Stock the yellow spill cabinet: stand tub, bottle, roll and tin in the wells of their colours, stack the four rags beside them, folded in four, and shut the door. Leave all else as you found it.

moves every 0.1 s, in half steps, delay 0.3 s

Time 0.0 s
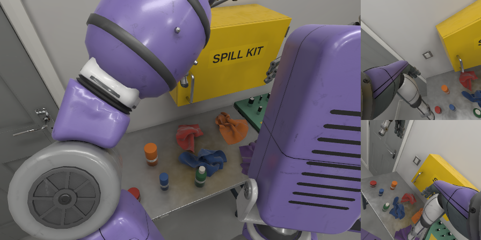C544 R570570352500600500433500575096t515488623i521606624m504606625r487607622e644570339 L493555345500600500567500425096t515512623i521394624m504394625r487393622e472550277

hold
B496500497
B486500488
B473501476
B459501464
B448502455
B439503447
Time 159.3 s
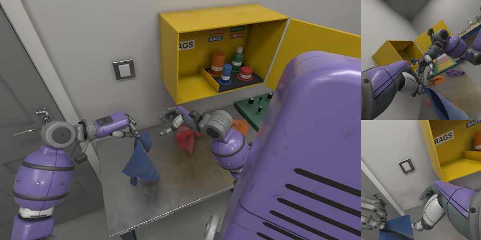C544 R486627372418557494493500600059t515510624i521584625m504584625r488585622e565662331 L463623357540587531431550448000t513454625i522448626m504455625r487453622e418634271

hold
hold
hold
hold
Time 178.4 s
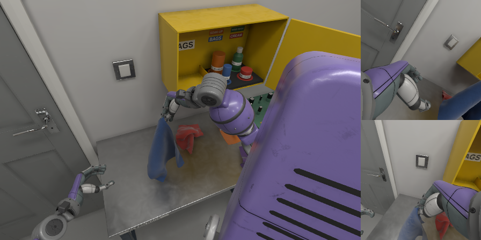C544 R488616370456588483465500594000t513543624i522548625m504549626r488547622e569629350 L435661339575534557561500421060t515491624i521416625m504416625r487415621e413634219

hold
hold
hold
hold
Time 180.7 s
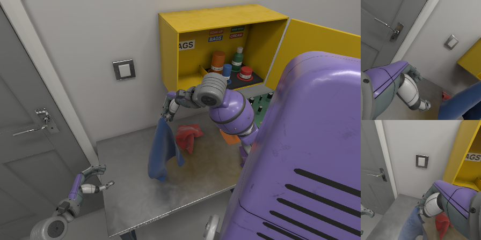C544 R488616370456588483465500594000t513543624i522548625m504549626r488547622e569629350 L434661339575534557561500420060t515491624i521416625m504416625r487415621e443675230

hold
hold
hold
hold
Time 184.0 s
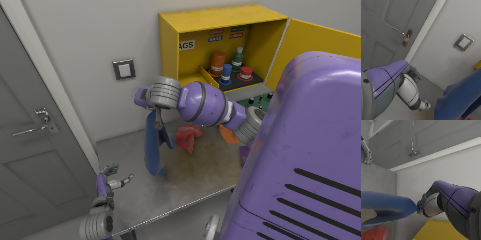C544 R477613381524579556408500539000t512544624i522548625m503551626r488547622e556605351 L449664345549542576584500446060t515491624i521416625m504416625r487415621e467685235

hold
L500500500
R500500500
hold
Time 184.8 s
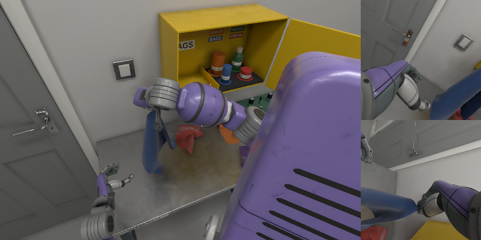C544 R477613381524579557408500538000t512545624i522548625m503551626r488547622e556604351 L449663345549542576584500446060t515491624i521416625m504416625r487415621e467685235

hold
hold
hold
hold
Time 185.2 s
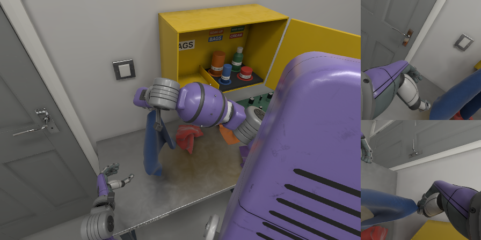C544 R477613381524579557408500539000t512545624i522548625m503551626r488547622e556604351 L449663345549542576584500446060t515491624i521416625m504416625r487415621e467685235

hold
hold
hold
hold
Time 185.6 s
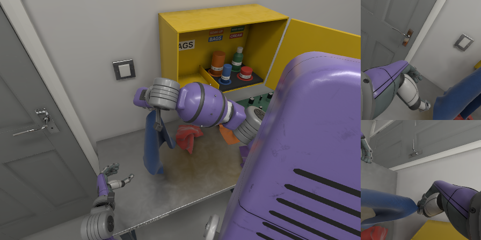C544 R477613381524579557408500539000t512545624i522548625m503551626r488547622e556604351 L449663345549542576584500446060t515491624i521416625m504416625r487415621e467685235

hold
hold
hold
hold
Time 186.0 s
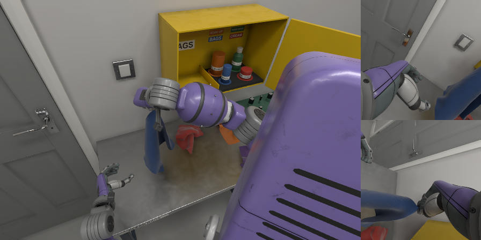C544 R477613381524579557408500539000t512545624i522548625m503551626r488547622e556604351 L449663345549542576584500446060t515491624i521416625m504416625r487415621e467685235

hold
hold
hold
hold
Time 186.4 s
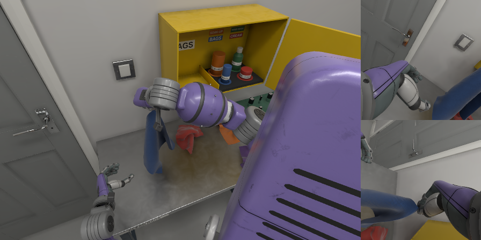C544 R477613381524579557408500539000t512545624i522548625m503551626r488547622e556604351 L449663345549542576584500446060t515491624i521416625m504416625r487415621e467685235

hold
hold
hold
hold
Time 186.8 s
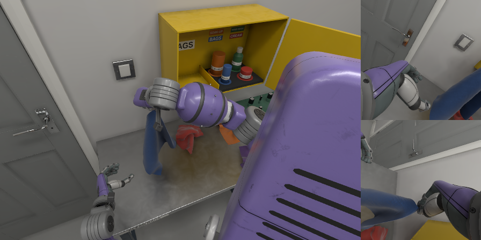C544 R477613381524579557408500539000t512545624i522548625m503551626r488547622e556604351 L449663345549542576584500446060t515491624i521416625m504416625r487415621e467685235

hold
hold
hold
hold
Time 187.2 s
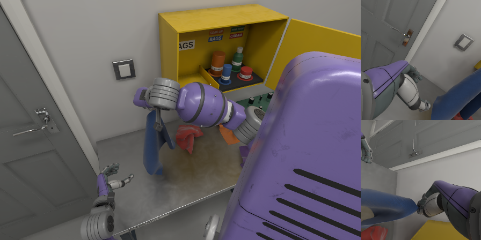C544 R477613381524579557408500539000t512545624i522548625m503551626r488547622e556604351 L449663345549542576584500446060t515491624i521416625m504416625r487415621e467685235

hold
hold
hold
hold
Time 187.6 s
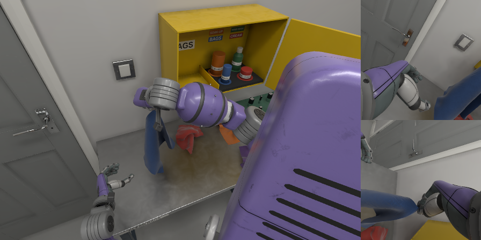C544 R477613381524579557408500539000t512545624i522548625m503551626r488547622e556604351 L449663345549542576584500446060t515491624i521416625m504416625r487415621e467685235

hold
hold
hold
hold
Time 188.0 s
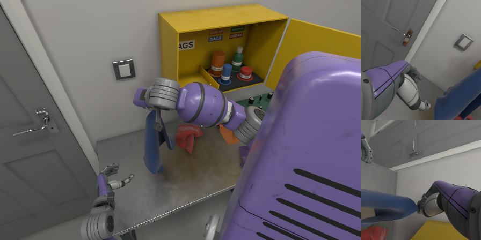C544 R477613381524579557408500539000t512545624i522548625m503551626r488547622e556604351 L449663345549542576584500446060t515491624i521416625m504416625r487415621e467685235

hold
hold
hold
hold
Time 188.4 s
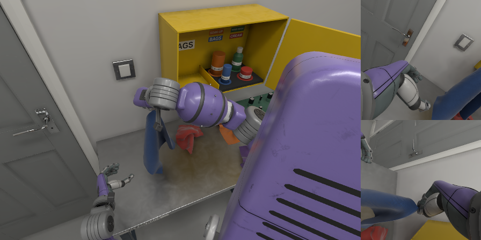C544 R477613381524579557408500539000t512545624i522548625m503551626r488547622e556604351 L449663345549542576584500446060t515491624i521416625m504416625r487415621e467685235

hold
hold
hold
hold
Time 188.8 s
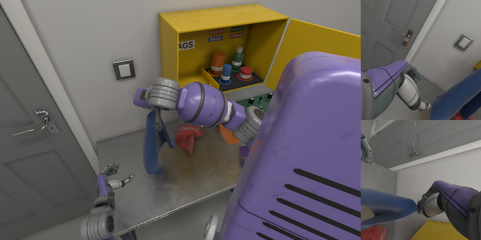C544 R477613381524579557408500539000t512545624i522548625m503551626r488547622e556604351 L449663345549542576584500446060t515491624i521416625m504416625r487415621e467685235

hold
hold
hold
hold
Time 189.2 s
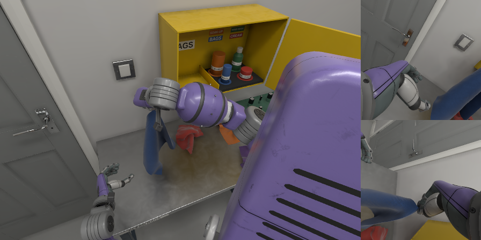C544 R477613381524579557408500539000t512545624i522548625m503551626r488547622e556604351 L449663345549542576584500446060t515491624i521416625m504416625r487415621e467685235

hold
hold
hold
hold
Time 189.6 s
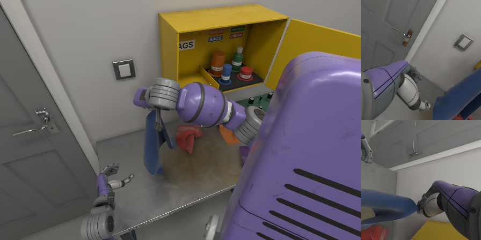C544 R477613381524579557408500539000t512545624i522548625m503551626r488547622e556604351 L449663345549542576584500446060t515491624i521416625m504416625r487415621e467685235

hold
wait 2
R508500497500486500500 L499500503500506500500
R513500494500474500500 L498500504502514499500
R517500493500468500500 L498498504502518499500
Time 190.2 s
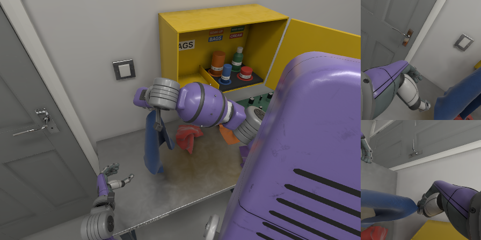C544 R477613381524579557408500539000t512545624i522548625m503551626r488547622e556604351 L449663345549542576584500446060t515491624i521416625m504416625r487415621e467685235

R517500493500468500500 L497498502503516498500
R517500493500466500500 L495498503503516498500
R517500493500466500500 L496500505502518499500
R516500494500468500500 L498498504502518499500
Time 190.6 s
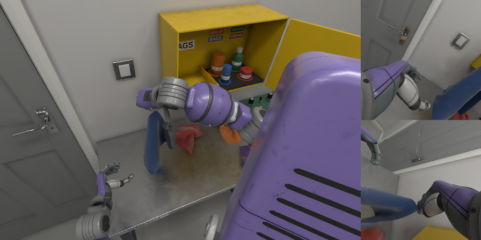C544 R479613380513579560402500522000t512545624i522548625m503551626r488547622e563607353 L449663345556541572579500439060t515491624i521416625m504416625r487415621e460683234

R516500494500468500500 L498500504501518497500
R516500494500468500500 L498500504502516496500
R517500493497466499500 L496498505503516498500
R518500495497466499500 L496498505502518499500
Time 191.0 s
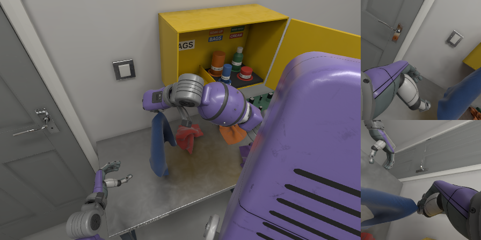C544 R482613379499578562400500499000t513545624i522548625m503551626r488547622e571610353 L448663346565539565571500429060t515491624i521416625m504416625r487415621e453680234

R516500494500466500500 L496498505502518499500
R516502494500468500500 L498500504501516497500
R516502494500468500500 L499500506502516496500
R517500496500468500500 L500500507502518496500
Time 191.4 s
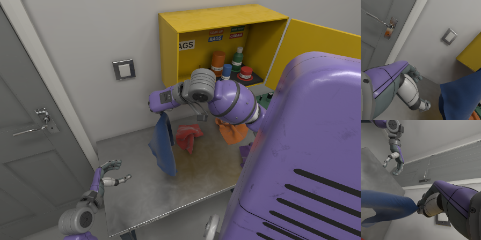C544 R485613377485579560403500475000t513545624i522548625m503551626r488547622e577613353 L448663347573538557561500421060t515491624i521416625m504416625r487415621e447677235

R517500496500468500500 L502500511503518498500
R517500496499468498500 L506500513502516499500
R516502494499466498500e509502499 L508500516502516496500
R514500496500466500500e504500499 L511500517502516496500
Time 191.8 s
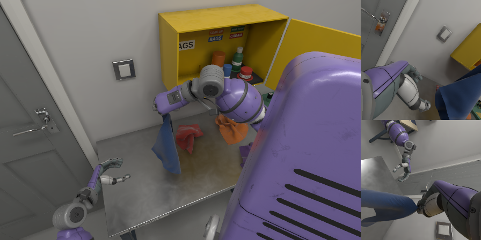C544 R488613376471578555411500454000t513545624i522548625m503551626r488547622e581615352 L448663348580535548551499414060t515491624i521416625m504416625r487415621e443675238

R515500497500466500500e504502499 L513500520502518496500
R515500497500468500500 L516500520502516496500
R517500496500468500500 L518500524501516494500
R516500494499466498500 L520500525501516494500
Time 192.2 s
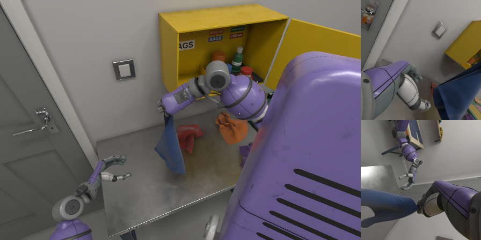C544 R490613375459578547424500434000t513545624i522549625m503551626r488547622e583616352 L450662350586532539541500409060t515491624i521416625m504416625r487415621e442674244

R514500496499466498500 L521500527501516494500
R512500497500466500500 L522500526502516496500
R512500497500470500500 L520500523502516496500
R511500498500480500500 L513500515
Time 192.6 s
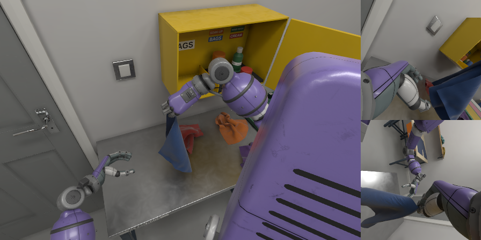C544 R493613373450579536442500419000t513546623i522549625m503551626r488547622e581617352 L454662355591529529530500405060t515491624i521416625m504416625r487415621e442673252

hold
L500500500500500500500
R499500498
hold
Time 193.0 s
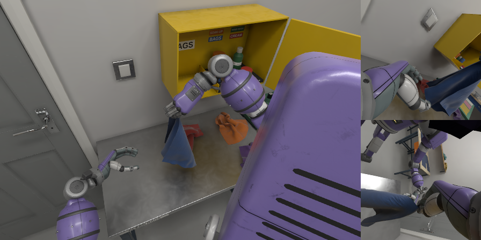C544 R495613372444578526457500410000t513546623i522549625m503550626r488547622e579616353 L458662359594526521521500402060t515491624i521416625m504416625r487415621e442672258

hold
hold
hold
hold
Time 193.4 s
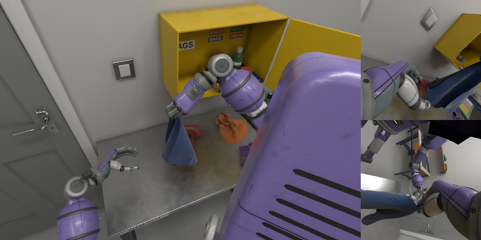C544 R495613372444579527457500410000t513546623i522549625m503551626r488547622e579616353 L458662359594526521521500402060t515491624i521416625m504416625r487415621e442672258

hold
hold
hold
hold
